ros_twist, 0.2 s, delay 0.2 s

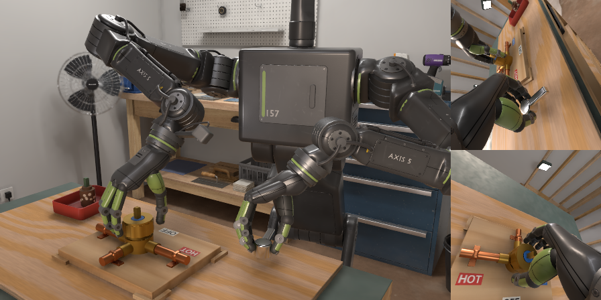R 515 -165 81, 1 0 -100, 85 -53 1, 67, tips 15 6 125, 21 87 126, 4 88 125, -13 88 122, -28 90 109. L 454 52 52, 33 3 -94, -10 100 0, 25, tips 16 -27 124, 21 -68 125, 4 -66 125, -12 -63 122, -28 -65 109. Base. Camera 1094 258 405, -89 -39 -26, -40 92 -1

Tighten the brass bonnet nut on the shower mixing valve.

right_twist: {linear: {x: -0.007, y: -0.002, z: 0.000}, angular: {x: -0.02, y: 0.01, z: 1.77}}
right_gripper: {position: 0.066}
right_thumb: {thumb_x: 0.000, thumb_y: 0.000, thumb_z: 0.000}
right_index: {index_x: 0.000, index_y: 0.000, index_z: 0.000}
right_middle: {middle_x: 0.000, middle_y: 0.000, middle_z: 0.000}
right_ring: {ring_x: 0.000, ring_y: 0.000, ring_z: 0.000}
right_little: {little_x: 0.000, little_y: 0.000, little_z: 0.000}
left_twist: {linear: {x: 0.000, y: -0.003, z: 0.000}, angular: {x: 0.00, y: 0.00, z: 0.00}}
left_gripper: {position: 0.010}
left_thumb: {thumb_x: 0.000, thumb_y: 0.000, thumb_z: 0.000}
left_index: {index_x: -0.001, index_y: -0.005, index_z: -0.001}
left_middle: {middle_x: -0.001, middle_y: -0.005, middle_z: 0.002}
left_ring: {ring_x: 0.000, ring_y: 0.000, ring_z: 0.000}
left_little: {little_x: 0.000, little_y: 0.000, little_z: 0.000}
cmd_vel: {linear: {x: 0.000, y: 0.000}, angular: {z: 0.00}}
